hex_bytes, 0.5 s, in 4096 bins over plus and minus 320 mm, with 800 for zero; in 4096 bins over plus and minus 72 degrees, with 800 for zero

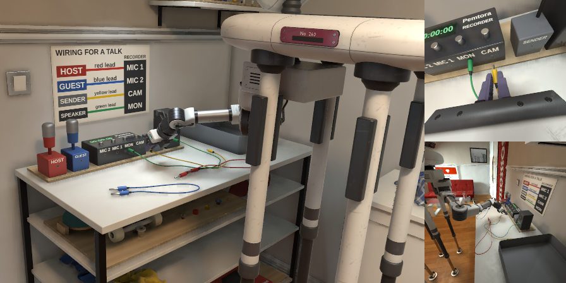R -230 535 1641, -52 71 48, 69 0 73, 11. Base. Camera 600, 2 29 96, 100 -5 0

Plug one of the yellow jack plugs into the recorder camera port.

81D7FE82A8117FE800FF8800800800
